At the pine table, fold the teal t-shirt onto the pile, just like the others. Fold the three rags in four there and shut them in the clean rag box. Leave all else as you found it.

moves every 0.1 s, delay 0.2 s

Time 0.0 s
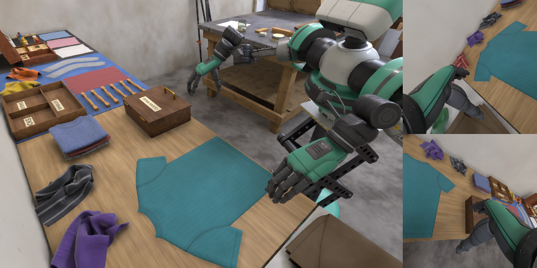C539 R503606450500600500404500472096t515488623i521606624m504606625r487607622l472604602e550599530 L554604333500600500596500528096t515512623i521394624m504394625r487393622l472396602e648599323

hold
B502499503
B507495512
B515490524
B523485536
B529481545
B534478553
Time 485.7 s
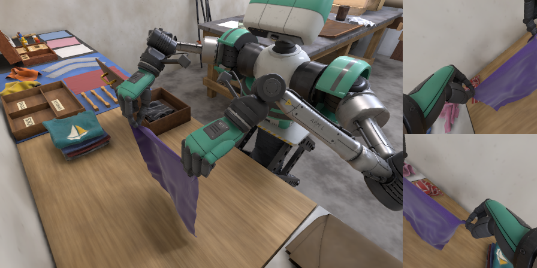C539 R459589372493598482439481423000t516545621i517554623m507545563r490543556l478542551e458570482 L497590329481598495584519551000t515459624i517447625m506454562r490457556l478458551e600587323

R515518514504501495500 L516518511504500496500t506460475i508537475
R515520514505501495500 L516520512504500495500t507459473i509538473
R514520514504500496500t506534478 L516519512504500495500
R513520514504500496500 L516519511503500495500
R514519514504500495500 L516519512503500495500
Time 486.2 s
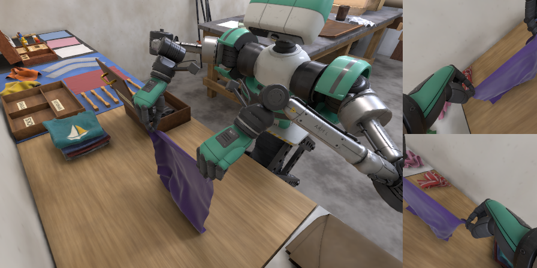C539 R466597379499599488438490422000t516546621i517555624m507545563r490543556l478542551e458572486 L505599336488599501585510552000t515458624i517447624m506454562r490457556l478458551e606590323

R515519514505500495500 L517519512504500495500
R515519514505500495500 L516519512505500495500
R514518514505501495500 L516519512505500494500
R514518514505500495500 L516518512504500494500
R515519514505500494500 L516518512504500494500
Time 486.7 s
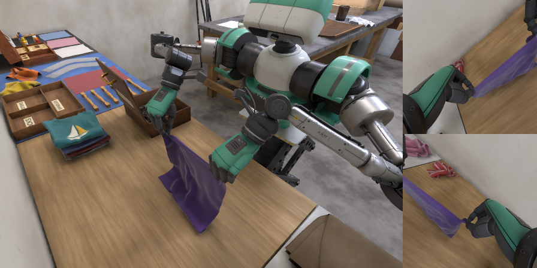C539 R475609387508600496438502422000t516547621i517555624m507545563r490543556l478542551e458576490 L514610344496600509585498553000t515457623i517447624m506454562r490457556l478458551e611592324

R515519514505500494500 L516518512505500494500
R515519514505500495500e501502505 L517519512505500494500e510500501
R515518514505500495500 L517518512505500494500e510499501
R515517513505500494500 L516517512504500494500
R511514511505500495500t506533478i509462475 L513514510504500495500
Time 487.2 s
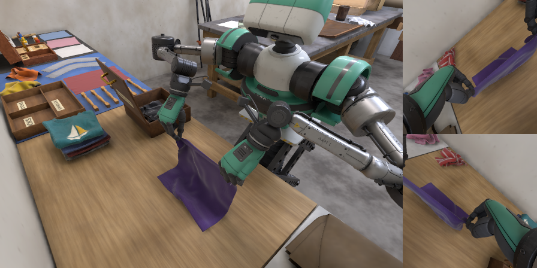C539 R483619394518598504439514422000t516547621i517555624m507545563r490543556l478542551e459578492 L522620351506598518584485552000t515457623i517447624m506454562r490457556l478458551e616594325

R508511509504500497500 L510511507503500496500
R505506505
L502502500
hold
hold
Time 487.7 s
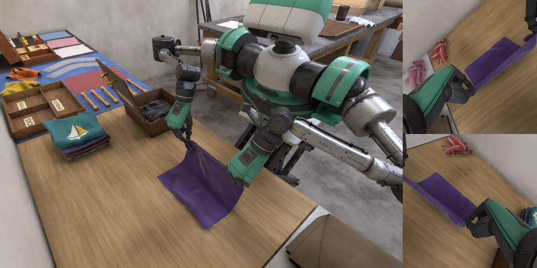C539 R488625399524596510440523423000t515547621i516556624m507545563r490543556l478542551e459580494 L528627356513596523583477551000t515457623i517447624m506454562r490457556l478458551e619594325

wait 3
R496496498499500501500 L497495497499500501500
R492491495498500502500 L494490495498500502500
R488485491497500504500 L489485491496500504500
R485482488496500505500 L486481488495500505500
R484480487496500506500 L484479486495500506500
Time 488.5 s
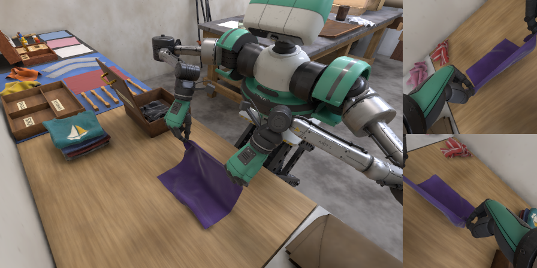C539 R487623398523597508440521423000t515547621i516556624m507545563r490543556l478542551e459579494 L526624355511597522583479551000t515457623i517447624m506454562r490457556l478458551e618594325

R483479487495500506500 L484479487495500506500
R483479487495500506500 L484480487495500506500
R483480486495500506500 L483479487495500506500
R483480486495500506500 L483479486495500506500
R482480486495501506500e500491494 L483480485495500506500
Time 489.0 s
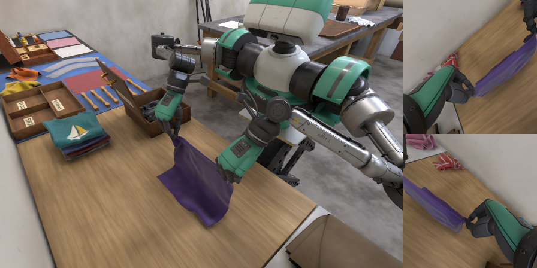C539 R479612390513599500438508422000t515547621i516555624m507545563r490543556l478542551e458577491 L517614348502599513585492552000t515457623i517447624m506454562r490457556l478458551e613593324

R482480486496500506500 L483480486495500506500
R483480486496500505500 L484479486496500505500
R483480487496500505500 L484479486496500505500
R483479486496500505500 L483479485496500505500
R482479486496500505500 L483479485496500505500
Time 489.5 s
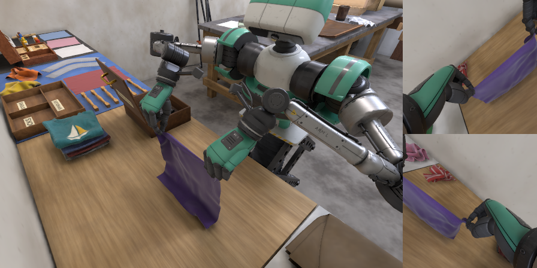C539 R470602382504600492438496422000t515547621i516555624m507545563r490543556l478542551e458573487 L509604340493600505585504552000t515457623i517447624m506454562r490457556l478458551e607591323

R482480486496500505500 L483480485496499505500
R482482486496500505500 L482481485496500505500
R481484485496500505500 L482483484496500505500
R480487484496500504500 L481485484496500505500
R480489484496501504500e500496491 L481488483496500505500e491495500
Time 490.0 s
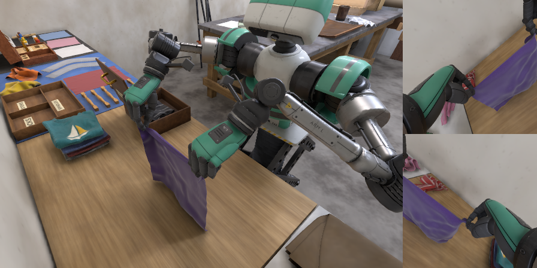C539 R461592374496599485439486422000t515547621i516555624m507545563r490543556l478542551e458571483 L499594332485599498584514552000t515457623i517447624m506454562r490457556l478458551e601588323

R479490483496500504500e500496490 L480490482496500505500
R478491483497500504500e500497489 L479491482496500504500
R478493483497500504500 L478492481496499504500
R478494483497500504500 L479493481497499504500
R481496485497500504500 L482495485497500504500
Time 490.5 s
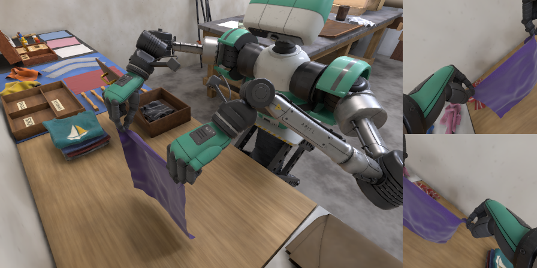C539 R450587365490597479440477423000t515547621i516555624m507545563r490543556l478542551e458569477 L489588323478597492583523550000t515457623i517447624m506454562r490457556l478458551e595587323

R486497489 L487497489
R492499495498501502500 L493498493
L498498497499500501500
hold
R500499501500500500500
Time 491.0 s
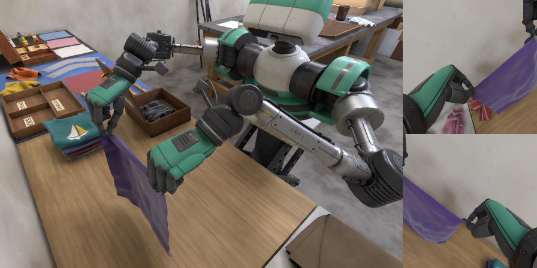C539 R443585358486596476441472424000t515547621i516555624m507545563r490543556l478542551e458570472 L482587316475596489582528550000t515457623i517447624m506454562r490457556l478458551e589586324

hold
R499500500
hold
hold
hold
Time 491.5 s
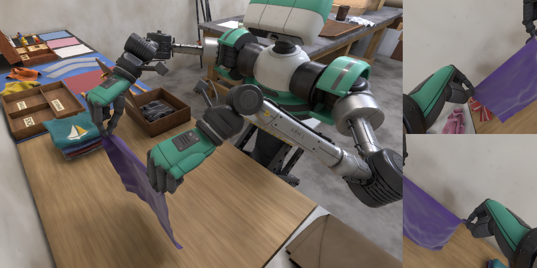C539 R443585358486596475441472424000t515547621i516555624m507545563r490543556l478542551e458570472 L482586316474596488582529550000t515457623i517447624m506454562r490457556l478458551e589586324

hold
hold
hold
hold
hold
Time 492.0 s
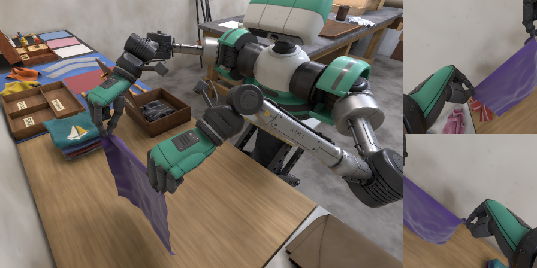C539 R443585358486596475441472424000t515547621i516555624m507545563r490543556l478542551e458570472 L482586316474596488582529550000t515457623i517447624m506454562r490457556l478458551e589586324

hold
hold
hold
hold
hold
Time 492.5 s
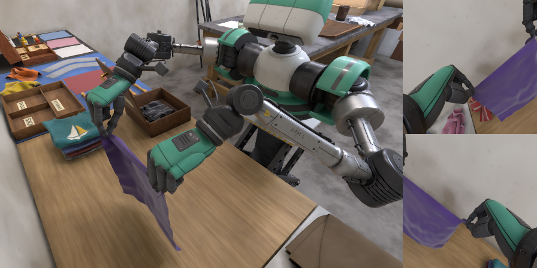C539 R443585358486596475441472424000t515547621i516555624m507545563r490543556l478542551e458570472 L482586316474596488582529550000t515457623i517447624m506454562r490457556l478458551e589586324

hold
hold
hold
hold
hold
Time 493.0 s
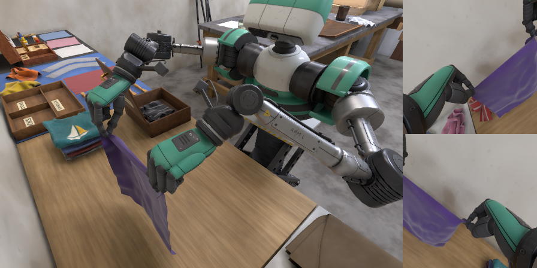C539 R443585358486596475441472424000t515547621i516555624m507545563r490543556l478542551e458570472 L482586316474596488582529550000t515457623i517447624m506454562r490457556l478458551e590586324

hold
hold
hold
hold
hold
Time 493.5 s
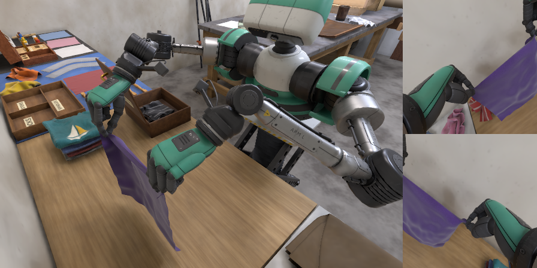C539 R443585358486596475441472424000t515547621i516555624m507545563r490543556l478542551e458570472 L482586316474596488582529550000t515457623i517447624m506454562r490457556l478458551e590586324

hold
hold
hold
hold
hold
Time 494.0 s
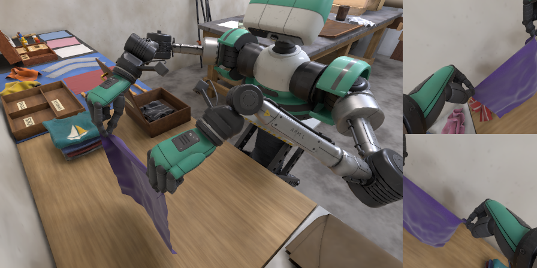C539 R443585358486596475441472424000t515547621i516555624m507545563r490543556l478542551e458570472 L482586316474596488582529550000t515457623i517447624m506454562r490457556l478458551e590586324

hold
hold
hold
hold
hold
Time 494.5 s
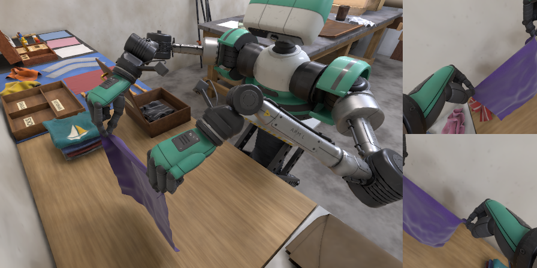C539 R443585358486596475441472424000t515547621i516555624m507545563r490543556l478542551e458570472 L482586316474596488582529550000t515457623i517447624m506454562r490457556l478458551e590586324

hold
hold
hold
hold
hold
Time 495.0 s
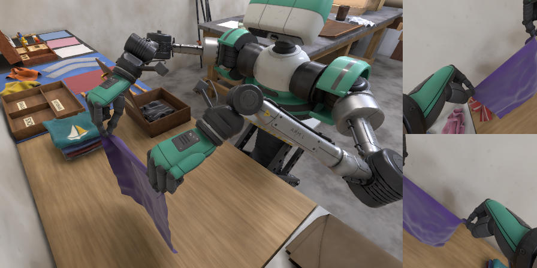C539 R443585358486596475441472424000t515547621i516555624m507545563r490543556l478542551e458570472 L482586316474596488582529550000t515457623i517447624m506454562r490457556l478458551e590586324

hold
R503499504 L504500503
R507499508501500499500 L507500507501500499500
R511499512502500498500 L511500512502500498500
R514500514502500498500 L514500515502500498500
R516500515502500498500 L516500516502500498500
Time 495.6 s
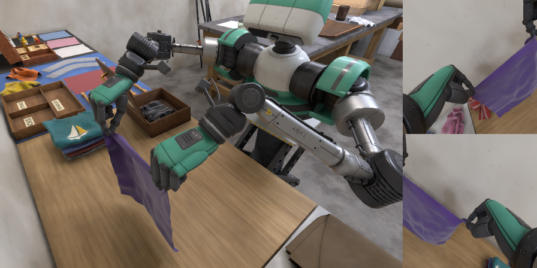C539 R445585360487596476441473424000t515547621i516555624m507545563r490543556l478542551e458570473 L483587318475596489582527550000t515457623i517447624m506454562r490457556l478458551e590587324

R517500516502500498500 L516499516502500497500
R517499515503500498500e501495511 L516500516502500497500e506496499
R517499515503500497500 L516500516502500497500e509496498
R517499515502500497500 L516500516503500497500t505466480i507533479l500499500
R517500515502500497500 L517501515503500497500t504472485i506527485r500499499
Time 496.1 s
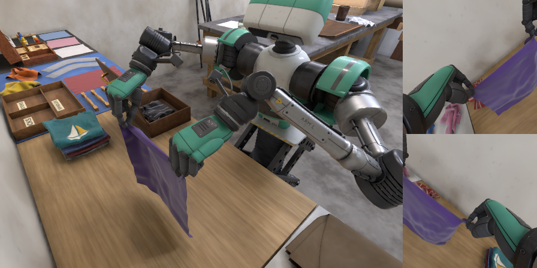C539 R453585369490597480440478423000t515547621i516555624m507545563r490543556l478542551e458569479 L491587327479597492583522551000t515457623i517447624m506454562r490457556l478458551e594586323

R517499514502500497500 L517500515502500497500t503479491i504520491m500500499l500499499
R517500514503500497500 L517501515502500497500t502481492i503518492
R517501514503500498500 L517501515503500497500
R518501515503500497500 L517501514503500497500m500500501l501501501
R518501515502500497500 L518501515502500497500r499500501
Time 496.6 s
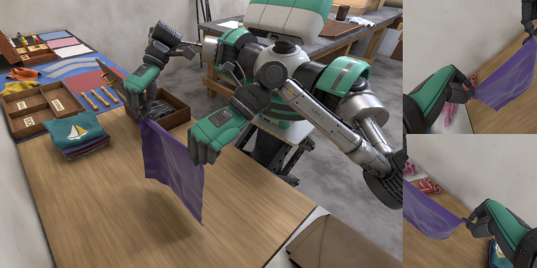C539 R461585376494598483439483423000t515547621i516555624m507545563r490543556l478542551e458569484 L499587335483598496584517552000t515458624i517447625m506454562r490456555l478457550e598585323

R518501515502500497500 L518502515502500497500
R517502514503500497500e502495506 L517502514502500497500
R517502514503500497500 L517502514503500497500
R517503514503500497500i509462474 L517503514503500497500
R516505514503500497500 L516505514502500497500
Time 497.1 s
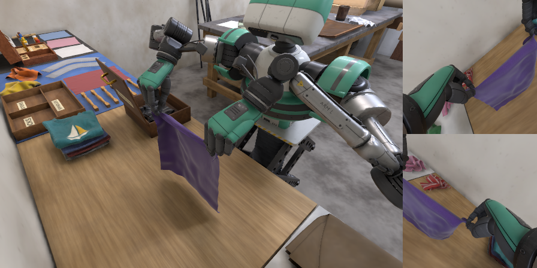C539 R470586384499599488438490422000t515547621i516556624m507545563r490543556l478542551e459568488 L509588343487599500584510552000t516459624i519447625m506454562r489456556l478458551e602585322

R516507514 L516507514502500497500
R516509513501500498500 L516509513
R513512510 L512512510
R506513505 L506514505
R496515497 L496515497
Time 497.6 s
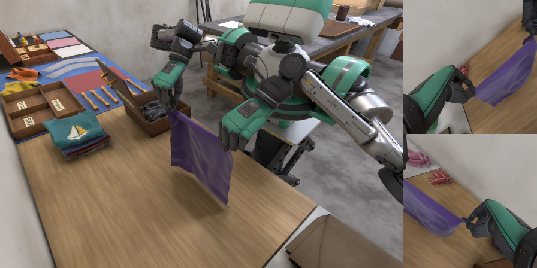C539 R480590393503600491438495422000t515547621i516556624m507545563r490543556l478542551e459568492 L518592351491600504585505553000t516459624i519447625m506454563r489456556l478458551e606586323

R488514490500500501500 L488513490
R484511486 L484510487499500501500
R483507486499500501500 L483507486
R483504486498500502500 L483505485499500502500
R483504486e499500494 L483504486499500502500e497501499
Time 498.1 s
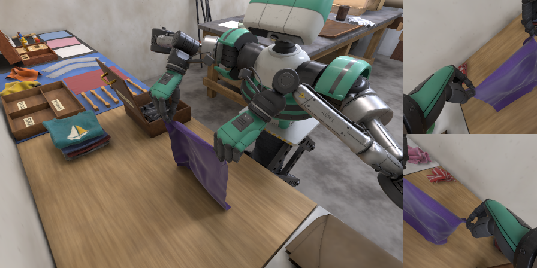C539 R476597389503600491438495422000t515547621i516556624m507545563r490543556l478542551e459571492 L514599348491600504585506553000t516459624i519447625m506454563r489456556l478458551e608589323

R484506486499500502500 L484505487498500502500
R484507487 L484506487
R485509488498500501500 L485508488499500502500
R486511490498500501500 L487511489499500502500
R488514490498500502500 L488514490499500502500
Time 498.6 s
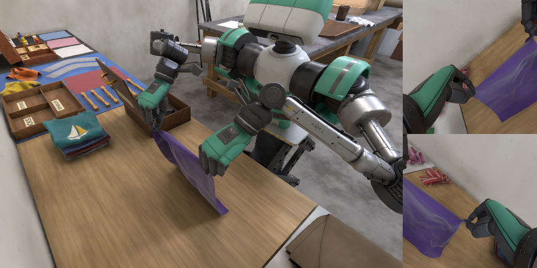C539 R467600381500599489438492422000t515547621i516556624m507545563r490543556l478542551e458573488 L505602340489599502585509553000t516459624i519447625m506454563r489456556l478458551e604590323

R488516490499500502500 L488516489498500502500
R488517490499500502500 L488517490
R488517490 L488517490499500502500
R488517491498500501500 L488516490499500502500
R489516491498500502500 L488516490
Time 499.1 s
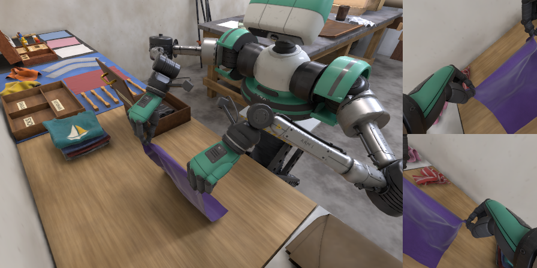C539 R460608375497599487439488422000t515547621i516555624m507545563r490543556l478542551e458576485 L498610334486599499585512552000t516459624i519447625m506454563r489456556l478458551e603594324

R489516491 L488516491499500501500
R488516490e499503495 L488516491499500502500
R488516490499500501500 L489516490
R488516490 L489516490499500501500
R489517491499500501500 L489516491
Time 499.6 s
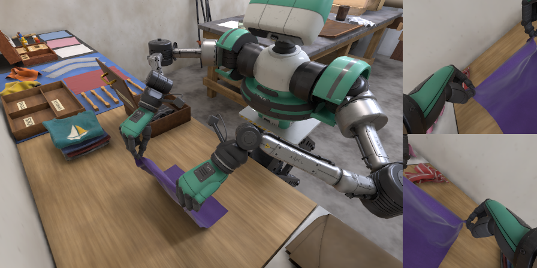C539 R454617370496599485439486422000t515547621i516555624m507545563r490543556l478542551e457580482 L492619328484599498584515552000t516459624i519447625m506454563r489456556l478458551e601598325

R489516492 L489516491499500502500
R491513493499500501500 L491513492e498502501
R494509495 L494509495
R497505498 L497504498
hold
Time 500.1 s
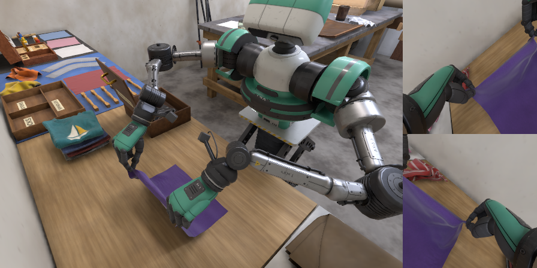C539 R449625365494599484439484422000t515547621i516555624m507545563r490543556l478542551e457583479 L487627323483598497584517551000t516459624i519447625m506454563r489456556l478458551e599601326

R500499500499500501500
hold
hold
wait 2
R504499504 L504499504499499501500
R508499508499501501500 L508499509
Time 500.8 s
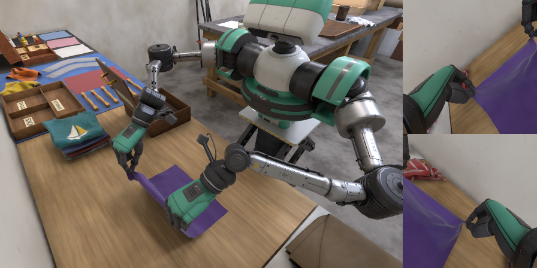C539 R448626364494598483439483422000t515547621i516555624m507545563r490543556l478542551e457584479 L486628323482598496584517551000t516459624i519447625m506454563r489456556l478458551e599601326

R512499512 L514499514499500501500
R515499515499500502500 L517499517498500502500
R518500516498500502500 L519500518498500502500
R520502516498500502500 L520502517498500502500
R520505517498500503500 L520505517498500503500
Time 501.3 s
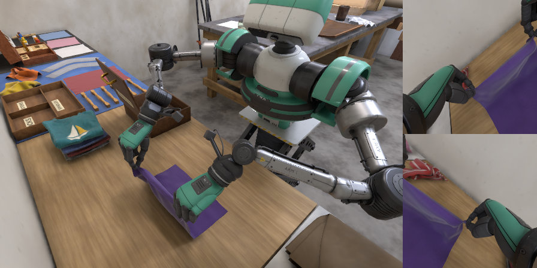C539 R452626369492598482439480423000t515547621i516555624m507545563r490543556l478542551e457584483 L491628328480598494583520552000t516459624i519447625m506454563r489456556l478458551e603601326

R520506517498500503500e503501515 L520507517498500503500
R520508516498500503500e503501514 L519509517498500503500
R518510515497500503500 L518510516497500503500
R517514515497500504500 L518513515497500503500
R517515514497500504500 L517515514497500504500
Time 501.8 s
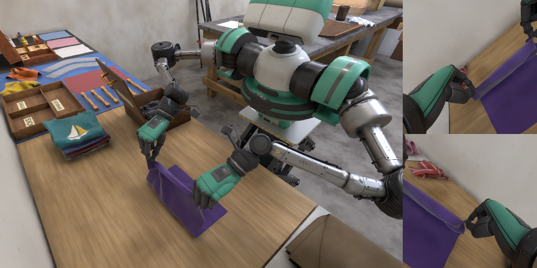C539 R462628378487596477440474424000t515547621i516555624m507545563r490543556l478542551e459586491 L501630337475596489582527551000t516459624i519447625m506454563r489456556l478458551e613602327

R516517512496500505500 L515518513496500505500
R514519512496500505500 L514519512496500505500
R513520511496500505500 L513520511496500505500
R512521510495500506500 L512521509495500505500
R510523508495500506500 L509523508495500506500
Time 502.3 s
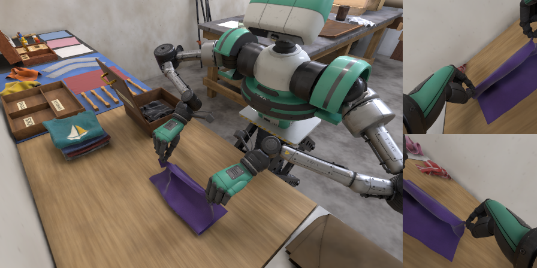C539 R470637385479593471443464426000t515547621i516555624m507545563r490543556l478542551e461591498 L509639345468593483580537548000t516459624i519447625m506454563r489456556l478458551e622605330

R508523507495500506500 L508523507496500506500e509508506
R506519505496500505500e502510500 L506519505496500505500e505506504
R504514503497500503500 L504514503497500503500
R501507501 L501507501
R501502501 L500502500
